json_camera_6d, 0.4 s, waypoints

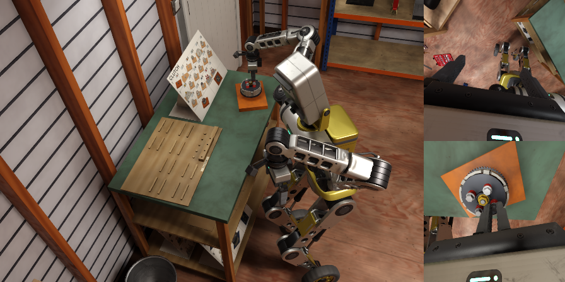R 215 -332 2135, 11 66 75, 8 -75 65, 11. L 198 137 1272, 10 66 75, -24 -71 66, 110. Base. Camera 1527, -10 -66 -75
{"right": {"position": [0.215, -0.332, 2.135], "rotation": [-0.991, 0.009, 0.133, 0.081, -0.753, 0.654], "gripper": 0.011}, "left": {"position": [0.198, 0.137, 1.272], "rotation": [-0.966, 0.243, -0.086, -0.238, -0.712, 0.660], "gripper": 0.110}, "base": [0.000, 0.000, 0.000]}

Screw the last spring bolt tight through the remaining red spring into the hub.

{"right": {"position": [0.216, -0.332, 2.134], "rotation": [-0.527, -0.598, 0.604, 0.844, -0.452, 0.289], "gripper": 0.007}, "left": {"position": [0.198, 0.137, 1.272], "rotation": [-0.966, 0.243, -0.086, -0.238, -0.713, 0.660], "gripper": 0.110}, "base": [0.000, 0.000, 0.000]}
